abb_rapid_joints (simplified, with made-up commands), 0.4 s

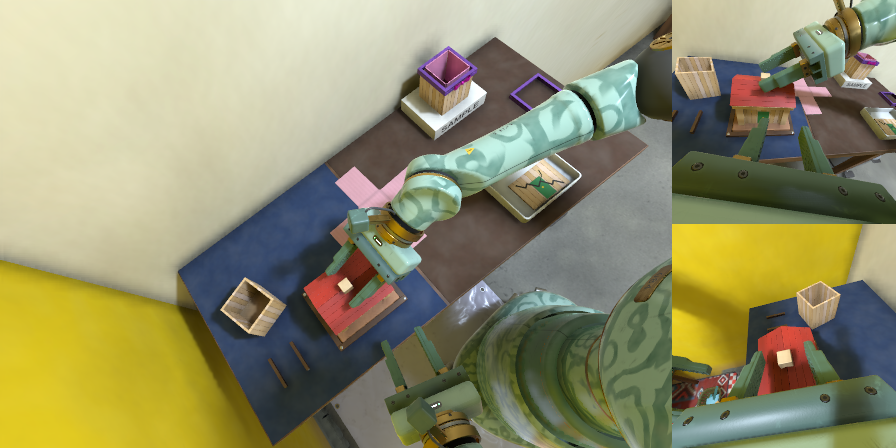R joints 54 -8 -85 58 -109 31 -43, 433 245 124, 9 81 -57, 99 -12 -1, 55. L joints -29 62 -33 128 -50 -36 -75, 306 243 122, 83 -31 -46, -35 -93 -1, 43. Torso joints 416. Base. Camera 284 262 712, 37 -12 -92, -67 -72 -17
T_ROB_R: MoveAbsJ [54.0,-7.9,-84.9,57.5,-108.6,31.2,-42.9], v10, fine, tool0;
T_ROB_R: g_MoveTo 55.0;
T_ROB_L: MoveAbsJ [-29.2,61.7,-32.9,127.5,-50.1,-36.2,-74.8], v10, fine, tool0;
T_ROB_L: g_MoveTo 42.7;
Set_torso [415.9];
Set_base [0.0,0.0,0.0];

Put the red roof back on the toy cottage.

T_ROB_R: MoveAbsJ [58.8,2.0,-85.8,75.7,-119.1,35.1,-27.1], v200, fine, tool0;
T_ROB_R: g_MoveTo 104.1;
T_ROB_L: MoveAbsJ [-31.9,61.5,-33.8,130.7,-50.3,-39.5,-75.8], v60, fine, tool0;
T_ROB_L: g_MoveTo 107.3;
Set_base [0.0,0.1,0.0];
